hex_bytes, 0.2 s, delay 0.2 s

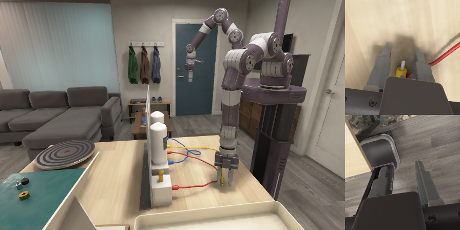R 134 165 1315, -1 100 1, -3 -1 100, 38. L 219 509 588, -7 97 -22, -96 0 29, 34. Base. Camera 540, 0 33 95, 100 1 0

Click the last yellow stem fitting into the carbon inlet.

80080080080080080097B72D7FB7E0800800800A2B800800800
